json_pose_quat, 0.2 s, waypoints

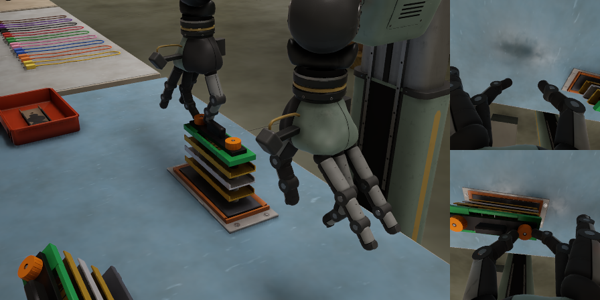R 426 8 140, 0 1 -100, 20 -98 -1, 20, tips 0 -20 144, 23 89 140, 0 18 146, -23 87 141. L 459 370 148, 0 0 -100, 16 -99 0, 44, tips 0 32 145, 23 -103 129, 0 -30 147, -23 -101 131. Base. Camera 813 776 488, -44 -78 -45, -87 50 -1
{"right": {"position": [0.426, 0.008, 0.140], "rotation": [0.005, -0.995, -0.100, -0.001], "gripper": 0.020, "thumb": [0.000, -0.020, 0.144], "index": [0.023, 0.089, 0.140], "middle": [0.000, 0.018, 0.146], "ring": [-0.023, 0.087, 0.141]}, "left": {"position": [0.459, 0.370, 0.148], "rotation": [0.001, -0.997, -0.082, 0.000], "gripper": 0.044, "thumb": [0.000, 0.032, 0.145], "index": [0.023, -0.103, 0.129], "middle": [0.000, -0.030, 0.147], "ring": [-0.023, -0.101, 0.131]}, "base": [0.000, 0.000, 0.000]}

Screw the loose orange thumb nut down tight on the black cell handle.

{"right": {"rotation": [0.004, -0.988, 0.157, -0.002], "gripper": 0.005, "thumb": [0.000, -0.005, 0.139], "index": [0.023, 0.085, 0.142], "middle": [0.000, -0.005, 0.137], "ring": [-0.023, 0.086, 0.142]}, "left": {"position": [0.459, 0.369, 0.148], "gripper": 0.045, "thumb": [0.000, 0.032, 0.144], "ring": [-0.023, -0.103, 0.129]}}
